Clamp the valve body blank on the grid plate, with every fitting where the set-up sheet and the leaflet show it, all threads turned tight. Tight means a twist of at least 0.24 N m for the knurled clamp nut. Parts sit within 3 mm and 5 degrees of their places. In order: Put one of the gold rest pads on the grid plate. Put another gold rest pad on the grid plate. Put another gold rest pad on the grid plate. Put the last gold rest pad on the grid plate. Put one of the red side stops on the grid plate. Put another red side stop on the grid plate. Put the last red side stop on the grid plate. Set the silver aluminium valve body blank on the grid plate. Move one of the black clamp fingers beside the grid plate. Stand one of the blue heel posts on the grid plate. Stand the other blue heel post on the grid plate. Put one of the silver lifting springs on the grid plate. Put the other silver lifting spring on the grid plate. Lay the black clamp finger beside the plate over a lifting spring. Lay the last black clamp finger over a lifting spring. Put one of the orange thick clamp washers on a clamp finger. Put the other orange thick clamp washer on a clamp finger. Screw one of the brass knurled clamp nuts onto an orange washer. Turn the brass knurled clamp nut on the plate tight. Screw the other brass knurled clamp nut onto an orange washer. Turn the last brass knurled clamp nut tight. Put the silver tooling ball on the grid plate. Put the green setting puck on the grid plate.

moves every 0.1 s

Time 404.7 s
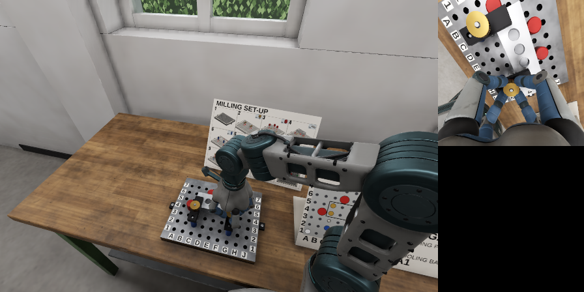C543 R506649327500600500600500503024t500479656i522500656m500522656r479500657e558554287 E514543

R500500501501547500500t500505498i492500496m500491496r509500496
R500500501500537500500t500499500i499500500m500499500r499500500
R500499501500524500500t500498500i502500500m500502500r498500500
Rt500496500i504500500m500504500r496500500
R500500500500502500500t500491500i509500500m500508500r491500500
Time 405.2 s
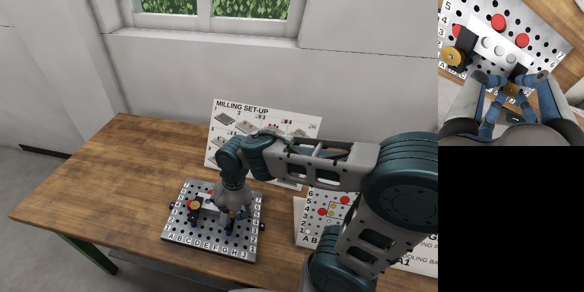C543 R506649327500600500590500457032t500475656i526500656m500526657r475500657e558554287 E514543

Rt500491501m500509500r490500500
Rm500506500r493500500
R501500500
R501500500500491500500
R500500500500475500500i501500500
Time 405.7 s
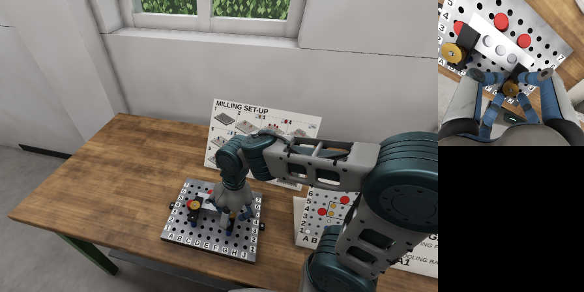C543 R506649327500600500594500466047t500468657i532500657m500533657r467500657e558554287 E514543

R500500500500460500500i501500500
R500500500500451500500i500500501
R500500500500446500500
R500500500500445500500
R500500500500444500500
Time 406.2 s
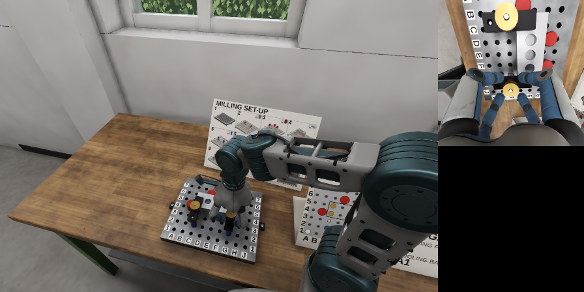C543 R506649327500600500583500556047t500467657i533500658m500533657r467500657e558554287 E514543

R500500500500444500500
R500500500500444500500
R500500500500445500500
R500499500500445500500
R500499500500444500500
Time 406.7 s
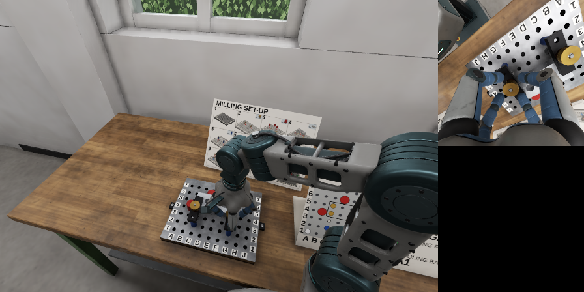C543 R506649327500600500493500600047t500467657i533500658m500533657r467500657e558554287 E514543

R500500500500444500500
R500500500500444499500
R500500500500445499500
R500500500500445500500
R500500500500444500500
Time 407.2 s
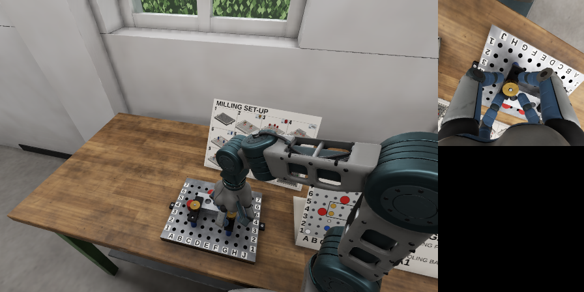C543 R506649327500600500411500545047t500467657i533500658m500533657r467500657e558554287 E514543

R500500500500444500500
R500500500500445499500
R501500500500445499500
R500500500500444500500
R500500500500444500500
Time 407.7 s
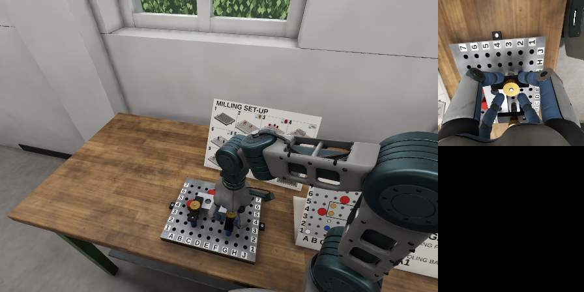C543 R506649327500600500416500446047t500467657i533500658m500533657r467500657e558554287 E514543

R500500500501451500500t500511500i489500500m500489500r511500500
R500500500501462500500
R500500500500476500500t500505500i494500500
R500500500500490500500t500503500m500496500r505500500
R500500500t500505498i492500497m500495498r505500498
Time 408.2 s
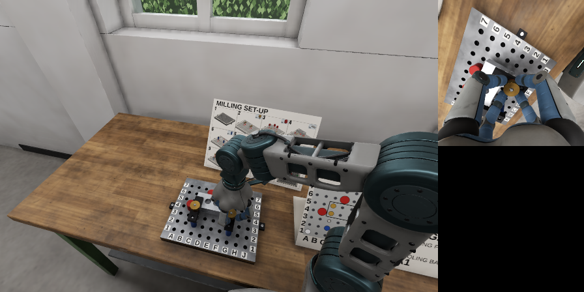C543 R506649327500600500452500412029t500477658i525500658m500524658r477500657e558554287 E514543

Rt500510496i484500493m500487494r512500494
hold
R500500500500509500500
R500500500500525500500m500488494
R500499500500539500500i487500494
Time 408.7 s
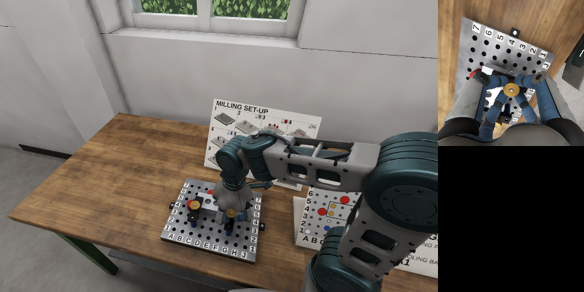C543 R506649327500600500432500427026t500478657i523500657m500523657r478500656e558554287 E514543

R500499500500546500500t500509496i485500493m500486494r512500494
R500500500500549500500t500510495i483500492m500485493r514500493
R500500500500551500500t500511494i481500490m500483491r516500491
R500499500500551501500
R500499500500551501500r516500492
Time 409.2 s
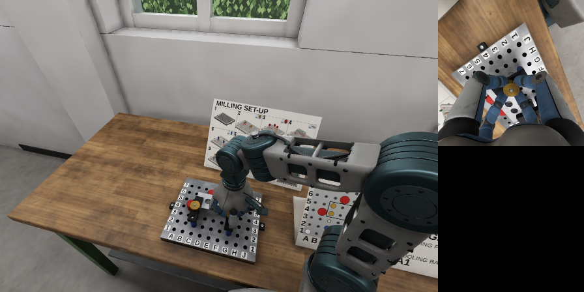C543 R506649327500600500401500510025t500479656i523500657m500523656r479500656e558554286 E514543

R499499500500551500500
R499499500500551500500
R499499500500550500500
R499499500500550501500
R499499500500551501500
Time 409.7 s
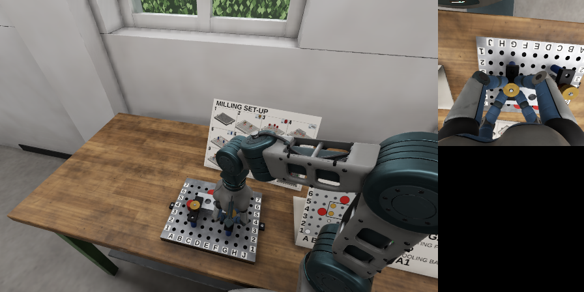C543 R506649327500600500450500586025t500478656i522500657m500522656r479500656e558554286 E514543

R499499500500551500500e502502502
R499499501500551500500
R500499501501550501500
R499499501500550500500
R499499501500551500500
